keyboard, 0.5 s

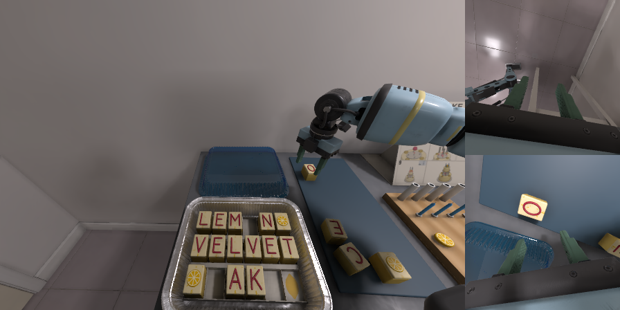R 257 354 392, 0 100 0, 54 0 -84, 61. L -415 294 58, 0 100 1, 1 -1 100, 50. Base. Head -10 38. Camera 452, 0 62 78, 100 0 0

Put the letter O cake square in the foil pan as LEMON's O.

R> d34 f11 w29 e29
